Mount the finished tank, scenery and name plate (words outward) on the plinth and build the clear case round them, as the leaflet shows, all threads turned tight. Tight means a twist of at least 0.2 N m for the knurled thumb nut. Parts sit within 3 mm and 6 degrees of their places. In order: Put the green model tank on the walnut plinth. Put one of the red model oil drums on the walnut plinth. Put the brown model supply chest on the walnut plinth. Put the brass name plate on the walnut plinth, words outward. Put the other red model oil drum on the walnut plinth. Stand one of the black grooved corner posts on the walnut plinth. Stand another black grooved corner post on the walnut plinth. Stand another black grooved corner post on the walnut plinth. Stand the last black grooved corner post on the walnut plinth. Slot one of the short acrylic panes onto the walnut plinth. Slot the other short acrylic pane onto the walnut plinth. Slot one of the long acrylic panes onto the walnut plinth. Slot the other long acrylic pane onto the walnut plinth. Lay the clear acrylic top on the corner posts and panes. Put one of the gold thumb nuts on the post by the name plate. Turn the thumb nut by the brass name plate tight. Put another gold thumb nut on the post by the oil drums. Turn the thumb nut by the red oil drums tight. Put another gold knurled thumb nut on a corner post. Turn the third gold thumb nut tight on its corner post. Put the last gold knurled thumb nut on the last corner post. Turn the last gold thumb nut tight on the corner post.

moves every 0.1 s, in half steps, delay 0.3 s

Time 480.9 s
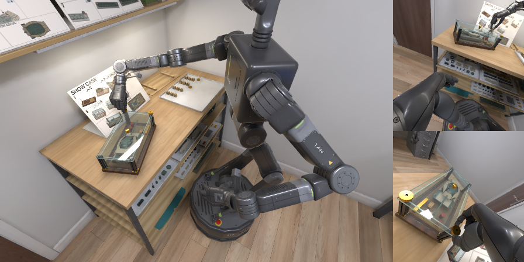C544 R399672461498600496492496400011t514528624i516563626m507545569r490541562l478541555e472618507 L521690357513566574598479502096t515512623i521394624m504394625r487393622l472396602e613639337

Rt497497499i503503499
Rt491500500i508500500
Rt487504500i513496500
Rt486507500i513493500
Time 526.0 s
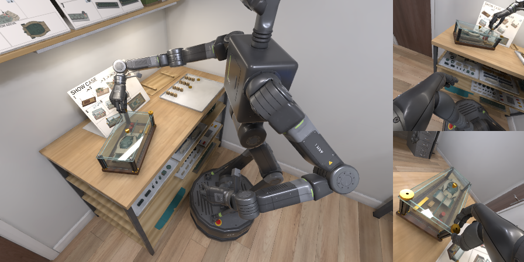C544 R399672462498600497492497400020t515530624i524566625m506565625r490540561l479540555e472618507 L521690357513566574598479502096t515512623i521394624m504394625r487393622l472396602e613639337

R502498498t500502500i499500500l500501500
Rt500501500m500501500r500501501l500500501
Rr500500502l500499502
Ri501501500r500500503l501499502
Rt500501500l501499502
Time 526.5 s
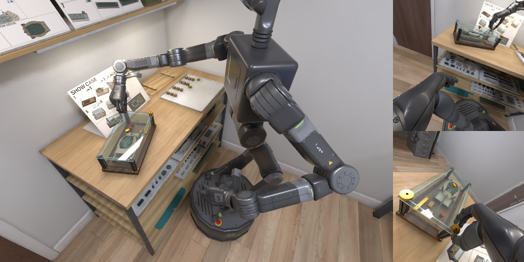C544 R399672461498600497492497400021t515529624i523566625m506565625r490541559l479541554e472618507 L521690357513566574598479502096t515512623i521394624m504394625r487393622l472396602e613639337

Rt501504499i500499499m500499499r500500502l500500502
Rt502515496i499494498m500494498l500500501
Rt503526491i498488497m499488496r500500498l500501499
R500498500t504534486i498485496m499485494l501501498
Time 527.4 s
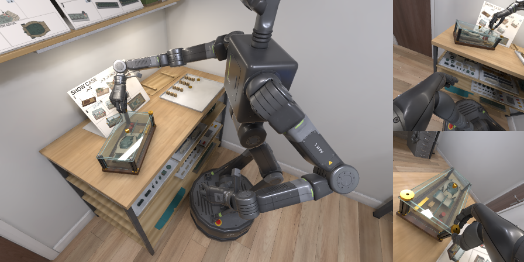C544 R399672462498600497492497400017t514531624i523564625m505563624r490541561l479540555e472618507 L521690357513566574598479502096t515512623i521394624m504394625r487393622l472396602e613639337

hold
Rr499500499l502497501
Rl502497501
Rl501497502
Rl501499501
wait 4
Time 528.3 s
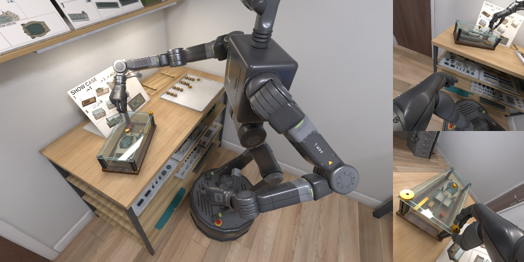C544 R399672462498600497492497400017t514531624i524564625m506563624r490541557l480538554e472618507 L521690357513566574598479502096t515512623i521394624m504394625r487393622l472396602e613639337

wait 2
R502498500500506500500
R502498500500514500500
R502498500500518500500
R502498500500518500500
R502498502500518500500
R502498502498518500500
R502498502498516500500
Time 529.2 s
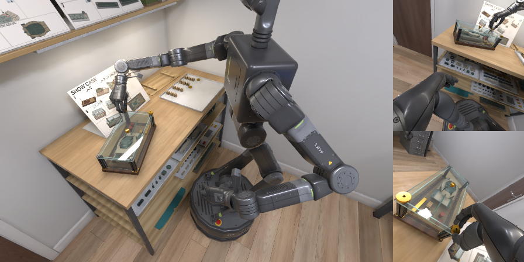C544 R399672462498600497485497401017t513531624i524564625m506563624r490541557l480538554e473619510 L521690357513566574598479502096t515512623i521394624m504394625r487393622l472396602e613639337

R502498502500516500500
R502498502500518500500e511496521
R502498502500518500500
hold
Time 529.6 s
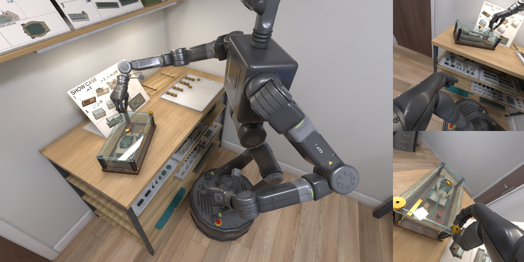C544 R399672462497600497473496404017t512532624i524563624m506564625r490541557l480538554e476620514 L521690357513566574598479502096t515512623i521394624m504394625r487393622l472396602e613639337

hold
R500498502500502500500
hold
hold
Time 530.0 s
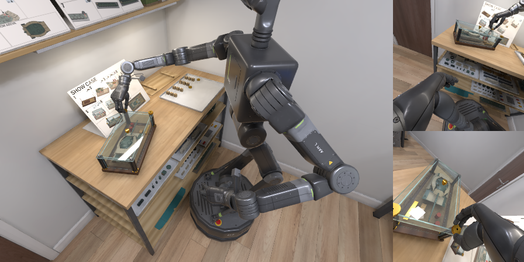C544 R400672462497600497464496407017t510532623i524563624m507565625r490541557l480538554e477620517 L521690357513566574598479502096t515512623i521394624m504394625r487393622l472396602e613639337

R500498502500508500500
R500498502500516500500
R502498502500520502500
R502498502498520502500
R502498504498520500500
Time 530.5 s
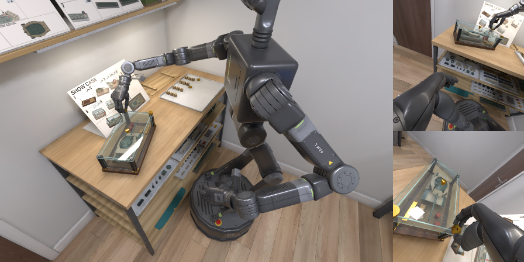C544 R400672462497600497460496408016t509532623i524563624m507565625r490541557l480538554e478620518 L521690357513566574598479502096t515512623i521394624m504394625r487393622l472396602e613639337

R501498504500518500500
R501498504500512500500
hold
hold
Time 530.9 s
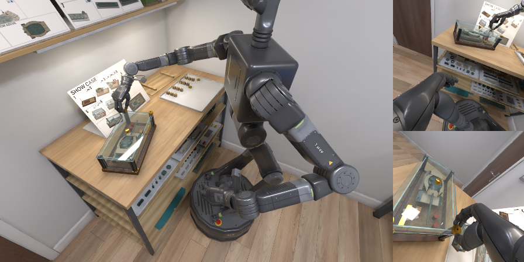C544 R400672462496600496449495414016t507533623i524562624m507566625r490541557l480538554e480621521 L521690357513566574598479502096t515512623i521394624m504394625r487393622l472396602e613639337

R501496504500508500500
R502496502500512500500
R502496504500516500500
R502496504500516500500
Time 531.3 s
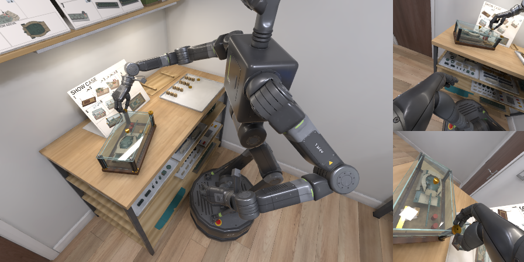C544 R400672462495600496446494416015t507534622i524563624m507566625r490541557l480538554e480621522 L521690357513566574598479502096t515512623i521394624m504394625r487393622l472396602e613639337

R502496504500516500500
R502496504500514502500
hold
R501496504500504500500
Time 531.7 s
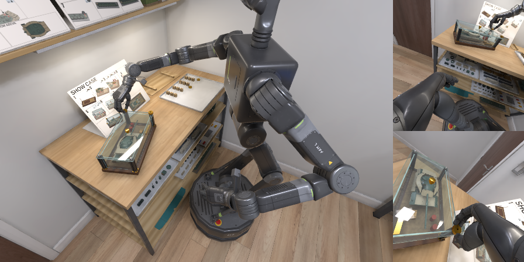C544 R400672461495600496438494422015t506534622i524562624m507566625r490541557l480538554e482621523 L521690357513566574598479502096t515512623i521394624m504394625r487393622l472396602e613639337

hold
hold
R501496504500508500500
R501496504500514500500
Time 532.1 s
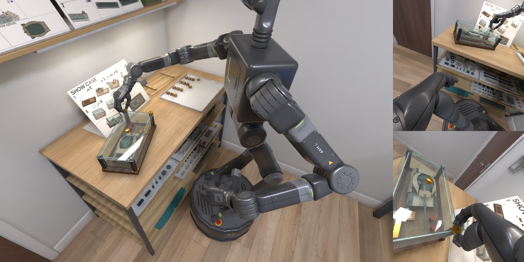C544 R400672461494600496434493425015t505535622i524562624m507566626r490541557l480538554e482621524 L521690357513566574598479502096t515512623i521394624m504394625r487393622l472396602e613639337

R502496504500516500500
R502496502500514502500
R501496504502510502500
R501496504
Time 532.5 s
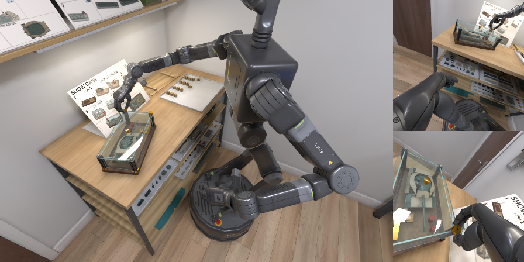C544 R400672461494600496430493429015t505535622i524562624m507567626r490541557l480538554e483621525 L521690357513566574598479502096t515512623i521394624m504394625r487393622l472396602e613639337

hold
hold
R501498504500508500500e499492504
R501498504500512500500
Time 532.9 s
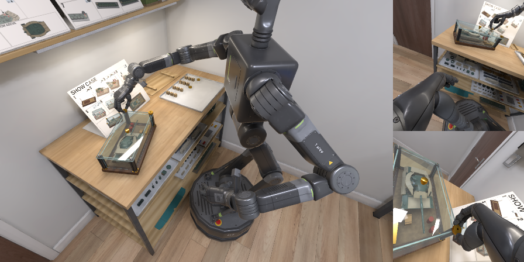C544 R400672461493600497427493432014t504535621i524562624m507567626r490541557l480538554e483621525 L521690357513566574598479502096t515512623i521394624m504394625r487393622l472396602e613639337

R501498504500516500500
R501498504500516500500
hold
hold
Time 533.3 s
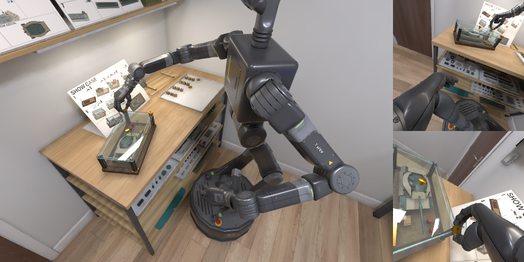C544 R400672461493600497424493436014t504535621i524562624m507567626r490541557l480538554e483620526 L521690357513566574598479502096t515512623i521394624m504394625r487393622l472396602e613639337

Rl500500501
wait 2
Rt506512495i499494498m500491497
Rt500499500i499500500m500499500l501500500
Ri500501500m500501500
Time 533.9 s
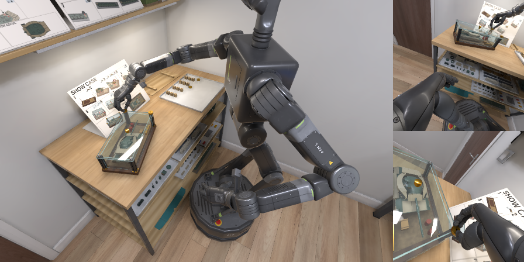C544 R400671461492600497420492440007t508540620i524560624m507565625r490541557l479538554e483620526 L522690357513566574598479502096t515512623i521394624m504394625r487393622l472396602e613639337

Rt500498500i500502500m500502500
Rt500497500i500503500m500503500
Rt500496501i500503500m500503500
Rt502484503i500511501m500508500r500500502l500500502
Rt506479504i500514502m499508500
Rt508475505i500513502m499504500r500499506l500501504
Rt506487503i500503501m500499500r500500504
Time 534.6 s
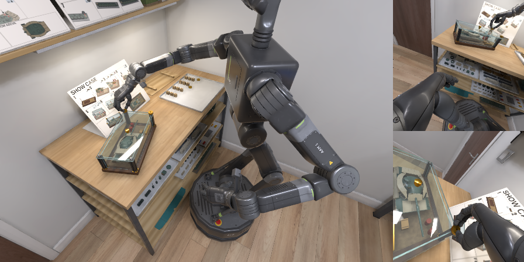C544 R400671461492600497420492440010t508540619i524562623m507568625r490541557l479538554e483620526 L522690357513566574598479502096t515512623i521394624m504394625r487393622l472396602e613639337

Rt502499501i500498500m500497500r500500502l500501503
Rt500504500i500496500r500500502
Rr500500502
hold
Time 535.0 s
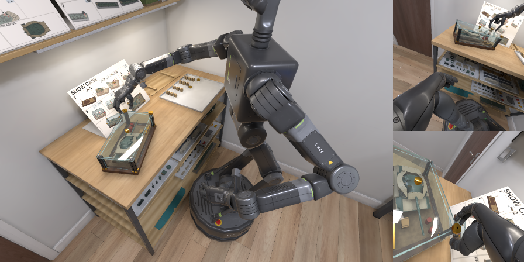C544 R400672462493600498420493440043t515517624i524576625m506575625r490541562l478539558e483620526 L521690357513566574598479502096t515512623i521394624m504394625r487393622l472396602e613639337

R498496500r500500502
R498492500
R500490500
R500490500r500499501
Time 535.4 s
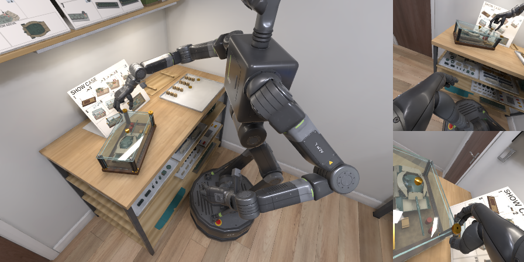C544 R400672462493600498420493440037t516520624i524572625m506572625r490541564l478539559e483620526 L521690357513566574598479502096t515512623i521394624m504394625r487393622l472396602e613639337

R500492500
hold
hold
hold
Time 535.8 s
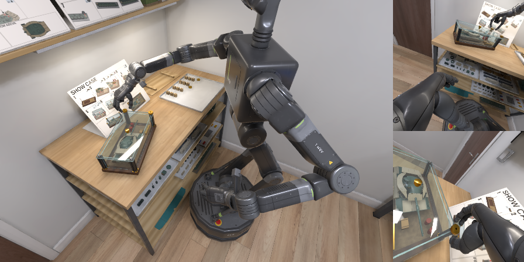C544 R400670462493600498420493440036t515521624i524572625m506572625r490540566l478539559e483620526 L521690357513566574598479502096t515512623i521394624m504394625r487393622l472396602e613639337

hold
hold
R498502500
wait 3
R500482502
R500470502
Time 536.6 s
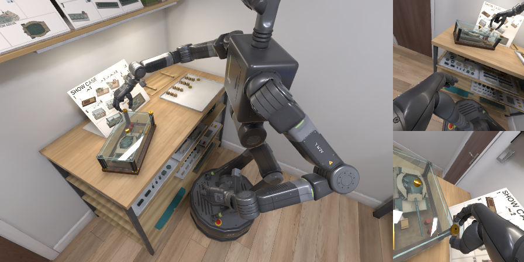C544 R400670462493600498420493440036t515521624i524572625m506572625r490540566l478539559e483620526 L521690357513566574598479502096t515512623i521394624m504394625r487393622l472396602e613639337

R498472500
hold
hold
R500500500
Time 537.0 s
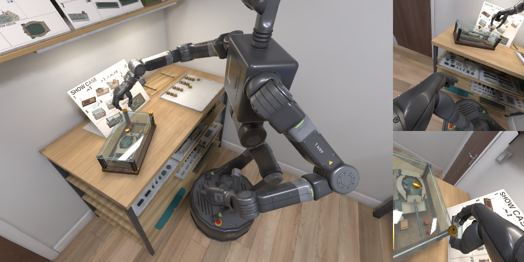C544 R400666462493600498420493440036t515521624i524572625m506572625r490540566l478539559e483619527 L521690357513566574598479502096t515512623i521394624m504394625r487393622l472396602e613639337

hold
Ri500502500m500499500
Rt499493501i498510502m499492496
Rt499481501i496522501m499478479
Rt500474500i495527499m500472459
Rt500475498i494523497m501481459
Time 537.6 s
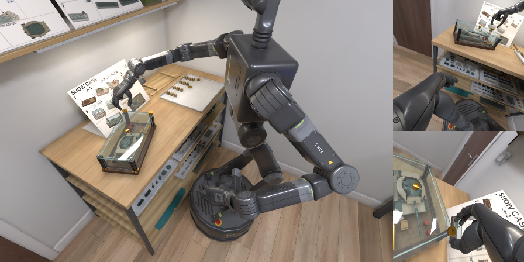C544 R400666462493600498420493440036t515521624i524572625m506572625r490540566l478539559e483618527 L521690357513566574598479502096t515512623i521394624m504394625r487393622l472396602e613639337

Rt501484497i495513497m501493475
Rt500492498m501500488
hold
hold
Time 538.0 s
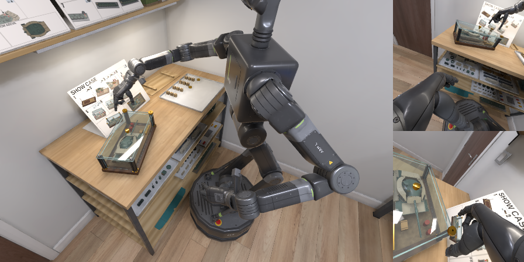C544 R400666462493600498420493440062t515496625i519601625m506543587r490540566l478539559e483618527 L521690357513566574598479502096t515512623i521394624m504394625r487393622l472396602e613639337

R507486511500504500500t500511502i499495502m500500499
R519476524500506498500i499489502
R541478551500512498500t500512501i500489502
R560490575500520498500t500510500i500491500
